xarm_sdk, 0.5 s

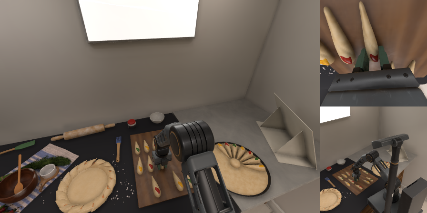R 528 105 25, -1 0 -100, 24 -97 -1, 27. Base. Camera 29 159 739, 84 -8 -54, -9 -100 0
arm.set_servo_cartesian([528.1, 104.9, 25.2, -179.7, 0.4, 14.0])
arm.set_gripper_position(245)
base.move(0.0, 0.0, 0.0)

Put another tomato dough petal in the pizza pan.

arm.set_servo_cartesian([517.2, 50.5, 74.5, -179.7, 0.3, 18.0])
arm.set_gripper_position(230)
